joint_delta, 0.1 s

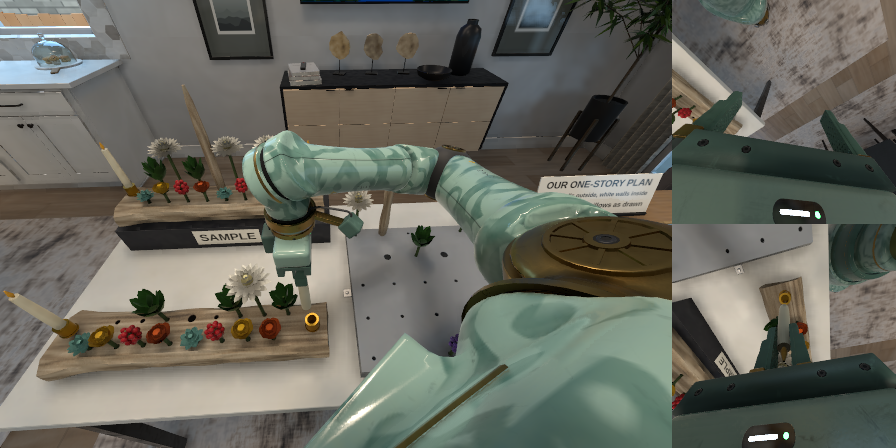R joints 67 48 -62 132 134 -138 81, 340 -192 227, 0 -1 -100, -77 64 0, 16. L joints 137 90 -118 122 144 -128 79, 326 424 309, 0 0 -100, 0 100 0, 110. Torso joints 398. Base. Head -43 44. Camera 107 -56 605, 52 -49 -70, -68 -73 0

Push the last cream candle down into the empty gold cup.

R479482499492471503501496 L501500501500502499502500 B500500500 E500500
